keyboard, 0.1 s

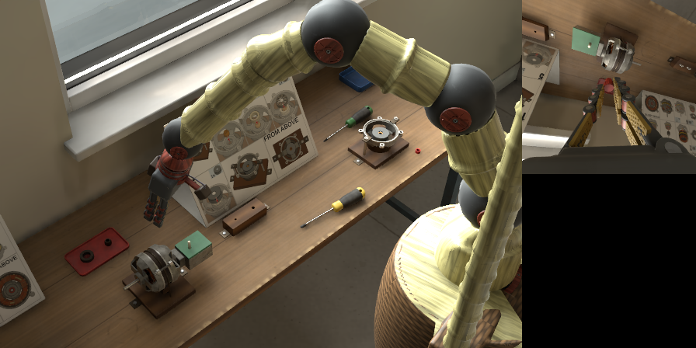R -231 1237 1106, -29 95 14, -45 0 -89, 18. Base. Camera 1493, 0 71 70, 100 0 0

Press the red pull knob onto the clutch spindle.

> d13 f16 w7 q1 x18
